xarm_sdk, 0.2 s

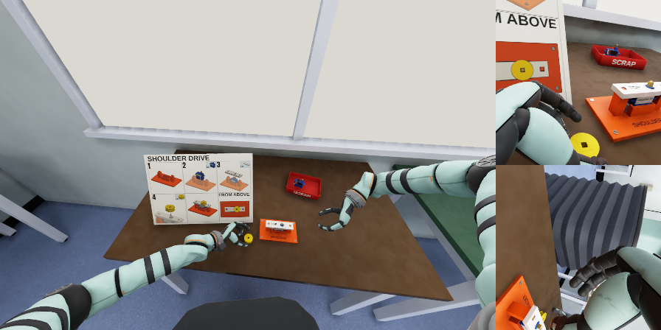R 375 -296 122, 26 72 -64, -94 34 0, 36, tips 13 15 104, 18 63 106, 3 63 106. L 375 -26 33, -15 -80 -58, -98 19 0, 31, tips 12 -9 104, 12 -69 105, 6 -36 62. Base. Camera 84 -8 676, 73 -5 -68, -7 -100 0
right.set_servo_cartesian([374.6, -296.4, 121.7, -179.9, 50.2, -109.6])
right.set_gripper_position(377)
right.move_thumb(13.0, 15.0, 104.5)
right.move_index(18.1, 63.4, 105.6)
right.move_middle(2.9, 63.4, 105.6)
left.set_servo_cartesian([374.5, -25.7, 32.5, -179.9, -54.7, -100.9])
left.set_gripper_position(326)
left.move_thumb(12.2, -9.3, 104.4)
left.move_index(12.1, -69.3, 104.9)
left.move_middle(5.7, -36.2, 62.0)
base.move(0.0, 0.0, 0.0)

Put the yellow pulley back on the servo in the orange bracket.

right.set_servo_cartesian([374.6, -296.4, 121.6, -179.9, 50.2, -109.6])
right.set_gripper_position(375)
right.move_thumb(13.1, 14.3, 104.5)
right.move_index(18.0, 63.1, 105.6)
right.move_middle(3.0, 63.1, 105.5)
left.set_servo_cartesian([375.4, -26.4, 32.1, -179.9, -54.8, -100.9])
left.move_index(12.1, -69.4, 104.9)
left.move_middle(5.7, -37.0, 61.2)
